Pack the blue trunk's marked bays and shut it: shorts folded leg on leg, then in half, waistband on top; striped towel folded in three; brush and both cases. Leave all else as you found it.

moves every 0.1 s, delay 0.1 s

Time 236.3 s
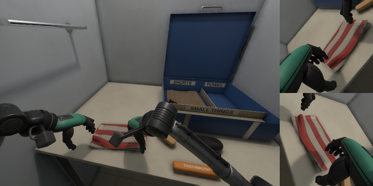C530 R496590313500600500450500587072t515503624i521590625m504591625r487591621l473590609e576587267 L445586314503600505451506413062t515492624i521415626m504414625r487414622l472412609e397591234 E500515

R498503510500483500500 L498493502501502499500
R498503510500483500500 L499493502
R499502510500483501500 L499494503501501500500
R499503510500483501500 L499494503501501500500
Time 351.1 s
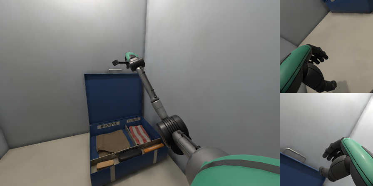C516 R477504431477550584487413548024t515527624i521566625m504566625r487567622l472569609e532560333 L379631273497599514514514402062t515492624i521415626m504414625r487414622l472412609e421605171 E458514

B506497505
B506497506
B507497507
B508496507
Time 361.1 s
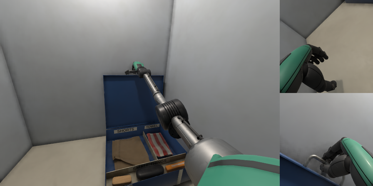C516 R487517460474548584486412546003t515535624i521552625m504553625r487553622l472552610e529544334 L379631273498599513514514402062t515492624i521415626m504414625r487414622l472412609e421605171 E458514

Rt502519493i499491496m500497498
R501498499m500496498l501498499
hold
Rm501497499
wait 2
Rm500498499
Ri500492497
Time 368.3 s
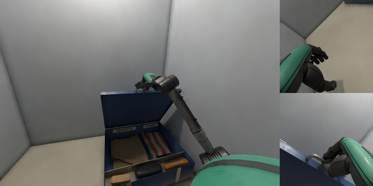C517 R505534392479570568478428566000t515537624i521549624m504550623r488552621l472550608e571582317 L379630273497599513514514402062t515492624i521415626m504414625r487414622l472412609e421605171 E458514

R487497507 B491505491
R486497509500498501500l501498500 B489506491
R484497510 B488506490
R483497510500498501500 B487506489
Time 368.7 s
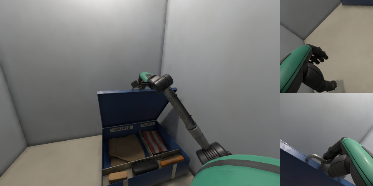C517 R500534396477570568477428566000t515537624i521549624m504550623r487551621l472550609e569580319 L379630273497599513514514402062t515492624i521415626m504414625r487414622l472412609e421605171 E458514

R481497511500498501500l501497499 B487506488
R480497512500497501500 B486506488
R479497513500497501500i500498499 B486507487
R479497513499497501500r500499500l501498499 B485508487
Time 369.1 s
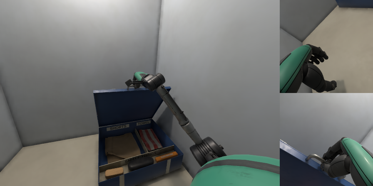C517 R492534402475570567474428565000t515536624i521549624m504550623r487551621l472550609e564577323 L379630273497599513514514402062t515492624i521415626m504414625r487414622l472412609e421605171 E458514

R478497513499497502500 B485508486
R477497513500497502500 B484507486
R477497513500497501500r500498499 B484507486
R478497513500498501500l501497499 B484508486
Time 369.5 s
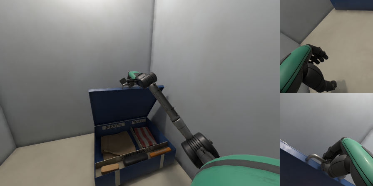C517 R483534408472570566472429564000t515537624i521549624m504550623r487551621l472550609e556575327 L379630273497599513514514402062t515492624i521415626m504414625r487414622l472412609e421605171 E458514

R478497512500498501500 B485508486
R478497512500498501500 B485508486
R479497512500497502500 B485507487
R479497511500497502500 B485507487
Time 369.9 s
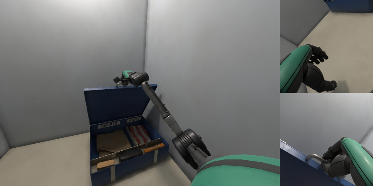C517 R473534414470570565469429563000t516537624i521549624m504550623r487551621l472550609e548573329 L380630273498599513514514402062t515492624i521415626m504414625r487414622l472412609e421605171 E458514

R480497510500498501500 B486506488
R482497509500498501500 B487506489
R483497509499498501500 B488506489
R484497508499498501500 B489506490
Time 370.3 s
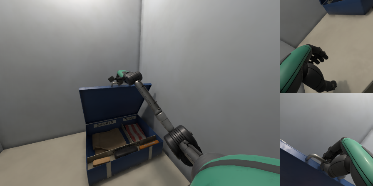C517 R464534419467570564467428561000t516537624i521549624m504550623r487551621l472550609e540570330 L379630273497599513514514402062t515492624i521415626m504414625r487414622l472412609e421605171 E458514

R485497507 B490505491
R487497506500499502500 B491504492
R489497505500499502500l500497499 B492504493
R491497504500499501500 B493504494
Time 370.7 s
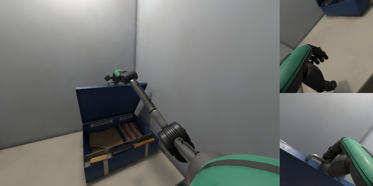C517 R457534422466570563465428561000t516537624i521549624m504550623r487551621l472550609e534567331 L379630273498599513514514402062t515492624i521415626m504414625r487414622l472412609e421605171 E458514

R493497503499499501500 B494503495
R495497501t501519493 B496502496
R498497500l500498499 B497501497
R499497500500500501500
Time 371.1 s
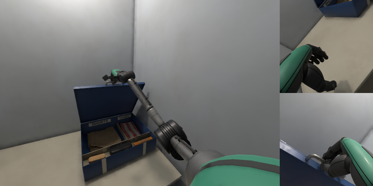C517 R454534424465570562464429560000t516536624i521549624m504550623r487551621l472550609e530566331 L380630273498599513514514402062t515492624i521415626m504414625r487414622l472412609e421605171 E458514

R501497499
Rl500497499
hold
hold
R501499499500500500500r501498499 E502503
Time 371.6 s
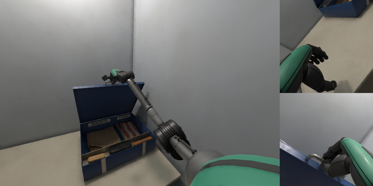C517 R453534424464570562464428560000t516537624i521549624m504550623r487551621l472550609e530565331 L380631273498599513514514402062t515492624i521415626m504414625r487414622l472412609e421605171 E458514

E512519
E527543
R501498499 E539562
E539561
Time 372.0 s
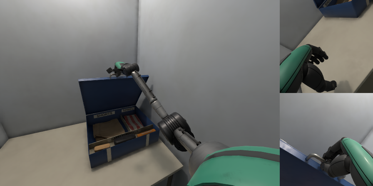C522 R465532427469570565467428561000t516537624i521549624m504550623r488551621l472550609e536563330 L382628281498599514508514401062t515492624i521415626m504414625r487414622l472412609e418603176 E461520

E526542
hold
Rl499498499
hold
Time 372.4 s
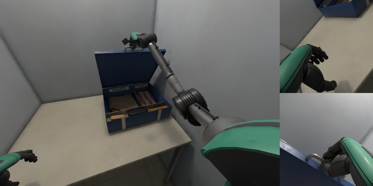C533 R487527431476570568474428565000t516537624i521549624m504550623r488551621l472550609e547559326 L389624294500599514497514401062t515492624i521415626m504414625r487414622l472412609e413598186 E468530

hold
Rl500497499
hold
R502499497t501522491i499497499m500498500
R504503491t501524489i499496498m500498499
R506507485499500501500
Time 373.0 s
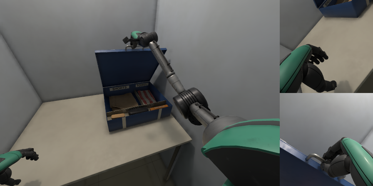C533 R488528430476570568474428565000t516537624i521550624m504550623r488551621l472550609e548559326 L389623295500599514497514401062t515492624i521415626m504414625r487414622l472412609e413598187 E468530

R507509482498500501500
R507509482t502523490i500496499
R507509482498500502500
R507510482
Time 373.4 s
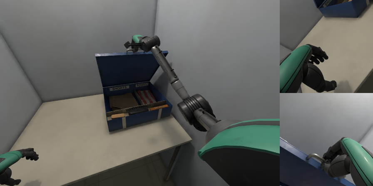C533 R491532423476570567474429565000t515537624i521549624m504549623r488551621l472550609e553564323 L389623295500599514496514401062t515492624i521415626m504414625r487414622l472412609e412598187 E468530

R507511482498500501500
R507512482
R507512482498500501500
R507512483498500501500
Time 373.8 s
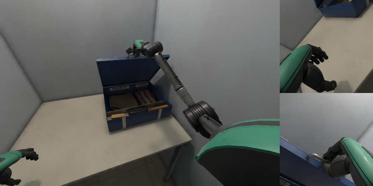C533 R493538417476571566474430566000t515537624i521549624m504549623r488551621l472550609e559570320 L389623295500599514496514401062t515492624i521415626m504414625r487414622l472412609e412598187 E468530

R507512483
R507513483498501501500
R506514483
R506514483498500501500l501496499
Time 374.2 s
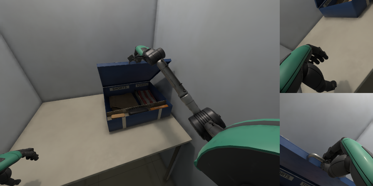C533 R496545410477572565474431567000t515537624i521549624m504549623r488551621l472550609e565575316 L389623295500599514496514401062t515492624i521415626m504414625r487414622l472412609e413598187 E468530

R506514484
R506514484498500501500i499497499
R506514485497500501500l501497499
R506515485
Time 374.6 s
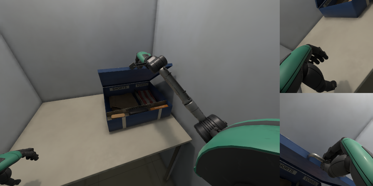C533 R498552404477573564473432568000t516537624i521549625m504549623r488551621l472550609e570579311 L389623295500599514496514401062t515492624i521415626m504414625r487414622l472412609e413598187 E468530

R506515485e513507488
R505516485e513507488
R505516486498500501500t501524490e510507488
R505516487e508508487
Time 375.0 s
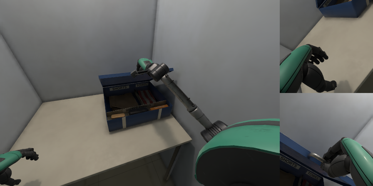C533 R500559398478574564473433569000t515537624i520549625m504549623r488551621l472550609e575582306 L390623295500599514496514401062t515492624i521415626m504414625r487414622l472412609e412598187 E468530

R505516487m500499500e508508487
R505517487498500502500e508508486
R505518487497500501500
R504517488
